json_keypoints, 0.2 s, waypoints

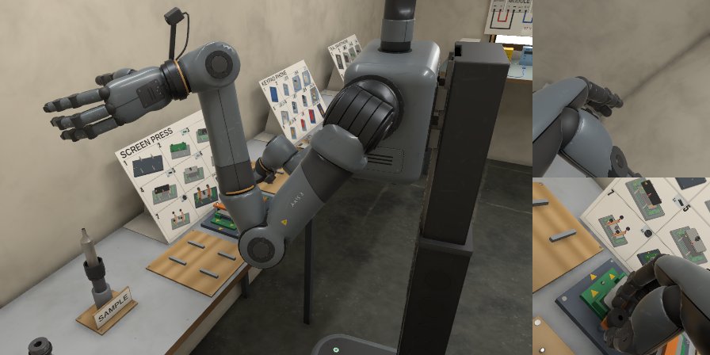R 428 -26 865, 0 0 -100, 100 9 0, 24, tips 17 26 124, 25 67 125, 6 67 124, -14 43 57. L 483 432 1347, 98 6 -17, 9 -98 16, 96, tips 17 13 122, 29 -106 123, 6 -107 125, -18 -107 121. Base. Camera -35 920 1545, 34 -81 -48, -93 -37 -3
{"right": {"points": [428.3, -25.7, 984.9, 406.2, -27.9, 865.0, 450.0, -24.1, 864.9], "thumb": [16.8, 26.3, 123.5], "index": [25.3, 67.0, 124.8], "middle": [5.6, 66.6, 124.2], "ring": [-13.5, 42.5, 56.6]}, "left": {"points": [365.1, 424.8, 1366.9, 488.3, 375.0, 1356.3, 478.2, 489.0, 1337.6], "thumb": [16.9, 12.6, 122.0], "index": [29.1, -106.0, 123.5], "middle": [5.6, -106.9, 124.6], "ring": [-18.0, -107.0, 121.0]}, "base": [0.0, 0.0, 0.000]}

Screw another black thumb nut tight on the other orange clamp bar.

{"right": {"points": [427.7, -26.2, 984.7, 408.4, -38.7, 864.8, 446.2, -13.9, 864.6], "thumb": [16.5, 26.4, 123.4], "index": [25.2, 67.1, 124.8], "middle": [5.6, 66.8, 124.2], "ring": [-13.3, 41.8, 57.2]}, "left": {"points": [365.4, 424.4, 1366.9, 488.5, 374.6, 1356.3, 478.4, 488.7, 1337.6]}}
